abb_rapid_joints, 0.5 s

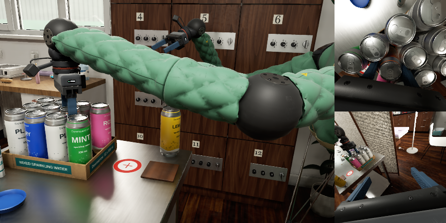R joints 61 27 -37 114 -127 73 17, 828 -10 275, 65 62 -44, 70 -71 2, 110. L joints 87 54 -74 72 -96 102 65, 903 558 127, 0 0 -100, 74 -67 0, 57. Torso joints 551. Camera 472 1136 361, 25 -92 -30, -96 -27 3
T_ROB_R: MoveAbsJ [60.6,27.3,-36.8,113.7,-127.0,73.0,16.8], vmax, fine, tool0;
T_ROB_R: g_MoveTo 110.0;
T_ROB_L: MoveAbsJ [86.8,54.5,-73.7,72.4,-96.4,102.0,64.7], vmax, fine, tool0;
T_ROB_L: g_MoveTo 57.5;
Set_torso [551.1];

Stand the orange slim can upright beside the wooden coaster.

T_ROB_R: MoveAbsJ [60.6,27.3,-36.8,113.8,-127.0,73.0,16.8], vmax, fine, tool0;
T_ROB_L: MoveAbsJ [92.0,52.9,-72.3,70.0,-96.0,107.9,64.0], vmax, fine, tool0;
T_ROB_L: g_MoveTo 47.6;
